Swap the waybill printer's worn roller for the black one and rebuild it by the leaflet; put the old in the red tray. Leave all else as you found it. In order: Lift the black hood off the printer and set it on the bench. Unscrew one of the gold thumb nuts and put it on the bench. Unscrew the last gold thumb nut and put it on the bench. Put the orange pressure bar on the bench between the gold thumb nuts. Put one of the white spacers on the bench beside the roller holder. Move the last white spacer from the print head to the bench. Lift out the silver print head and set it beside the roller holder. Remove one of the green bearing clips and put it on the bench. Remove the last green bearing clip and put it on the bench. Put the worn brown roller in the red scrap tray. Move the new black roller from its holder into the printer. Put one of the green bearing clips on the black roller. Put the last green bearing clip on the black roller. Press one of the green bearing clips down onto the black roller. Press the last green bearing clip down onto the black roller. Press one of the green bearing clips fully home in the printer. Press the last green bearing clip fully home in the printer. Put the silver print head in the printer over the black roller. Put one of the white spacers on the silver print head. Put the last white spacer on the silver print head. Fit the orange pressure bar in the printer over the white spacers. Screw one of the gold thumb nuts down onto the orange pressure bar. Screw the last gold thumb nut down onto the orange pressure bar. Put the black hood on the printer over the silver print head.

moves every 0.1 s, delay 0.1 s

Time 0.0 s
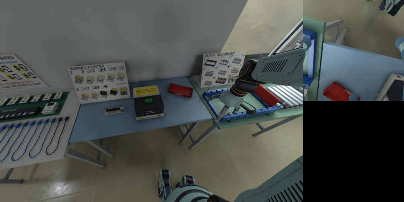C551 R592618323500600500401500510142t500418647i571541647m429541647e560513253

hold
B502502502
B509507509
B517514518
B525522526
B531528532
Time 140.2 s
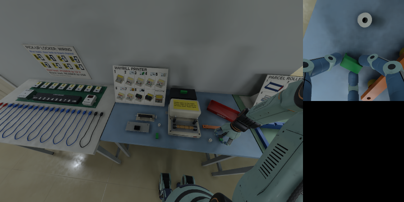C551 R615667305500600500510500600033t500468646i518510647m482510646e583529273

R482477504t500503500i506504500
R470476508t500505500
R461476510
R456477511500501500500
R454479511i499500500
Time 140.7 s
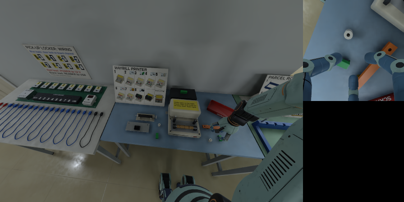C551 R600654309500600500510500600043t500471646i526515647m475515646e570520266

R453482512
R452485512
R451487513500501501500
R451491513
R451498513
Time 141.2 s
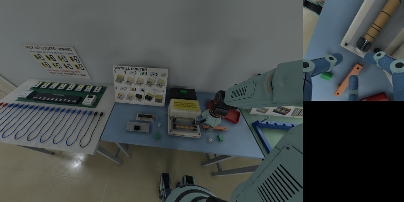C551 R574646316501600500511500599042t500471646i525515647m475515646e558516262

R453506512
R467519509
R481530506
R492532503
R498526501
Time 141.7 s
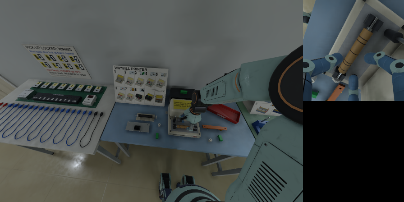C551 R557654321501600500511500599042t500471646i525515647m475515646e555521272

R500514500
R500505500
R500501499
hold
R500500500t500504501i496498500m504498500
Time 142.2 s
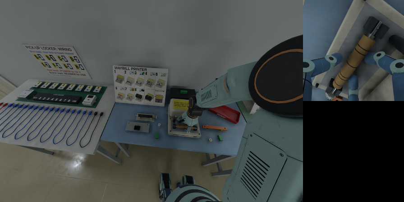C551 R556660321500600500511500599042t500471646i525515647m475515646e555523274

Rt500505501
Rt500505501i497498500
Rt500505501
Rt500505500i498498499
Rt500506500
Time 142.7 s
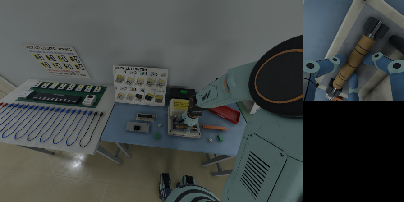C551 R556660321500600500511500599033t500478648i522513647m478513646e555523274

Rt500506499
Rt500505500
Rt500505500i499498500m501499501
Rt500505500i499497500m501498501
Rt500507499i499496500m501497501
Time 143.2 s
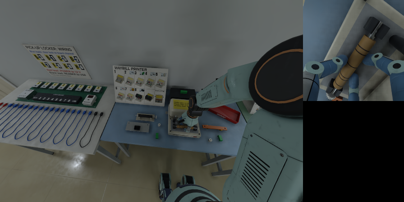C551 R556660321500600500511500599031t500481649i521513647m478513647e555523274

Ri499495499m501496500
hold
R500499500
R500491500
R500481500
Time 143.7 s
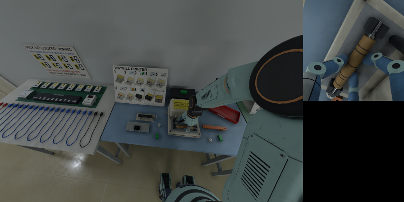C551 R556659321500600500511500599030t500481650i521513647m479513648e555522273

R502471501500501500500
R506464502500502500500
R517461508500503500500
R529463513499505500500
R538473518499507500500
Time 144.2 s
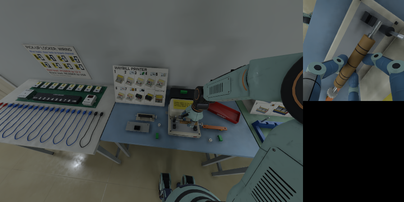C551 R562641323500600501515499599030t500481650i522512647m479513648e556516262

R544482521500507500500
R547490521500508500500
R547496521500508499500
R547501522500508499500
R547503522500508499500
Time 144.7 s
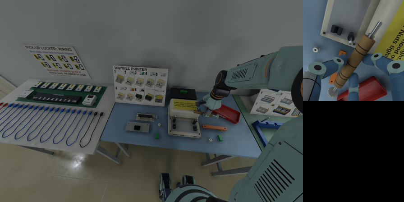C551 R586634334499600500529500596030t500481650i522512647m479513648e564521269

R546506521500508499500
R546509521500508499500
R545511521501508499500
R545513521501509499500
R545514521501508499500
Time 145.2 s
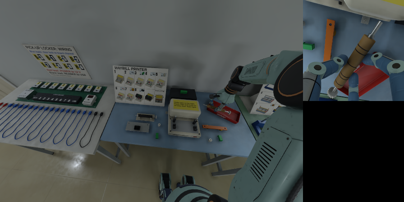C551 R611639345500600500543501590030t500481650i522512647m479513648e577532281

R544517520500508500500
R543519520500508500500
R543522520501507499500
R539525518501506499500
R533526515501506499500
